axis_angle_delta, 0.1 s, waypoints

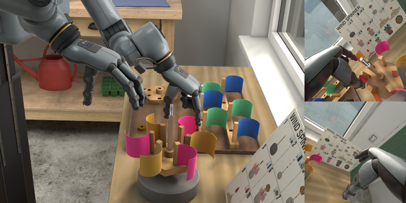R 466 -295 379, 22 1 -98, 97 6 22, 96, tips 17 -13 122, 29 106 123, 6 107 125, -18 107 121. L 531 -10 205, -1 -1 -100, -100 -9 1, 46, tips 17 -5 125, 27 -91 127, 6 -44 75, -13 -40 67. Base. Camera 828 -1047 812, -31 83 -47, 93 36 2

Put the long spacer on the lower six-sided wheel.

right position: 0.0 0.0 0.0; thumb: 0.0 0.0 0.0; index: 0.0 0.0 0.0; middle: 0.0 0.0 0.0; ring: 0.0 0.0 0.0
left position: 0.0 0.0 0.0; gripper: 7.0; thumb: 0.0 1.8 -0.4; index: 0.1 -1.4 -0.3; middle: 0.0 0.0 0.0; ring: 0.0 0.0 0.0
base: 0.1 0.0 0.0
